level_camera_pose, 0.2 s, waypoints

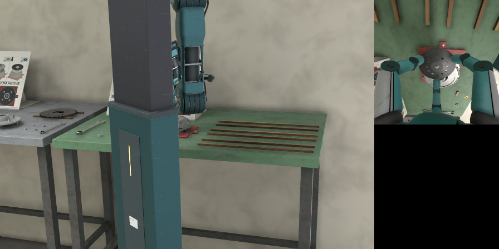R -5 459 1929, 1 100 0, -69 1 -72, 67, tips 0 -39 151, 38 22 151, -37 21 151. Base. Camera 1404, -1 26 96, 100 3 0
R499615732501600500431501428067t500500500i500500500m500500500 B500500500

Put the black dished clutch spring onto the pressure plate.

R488615732500600499435500424052t500507498i485491496m515492496
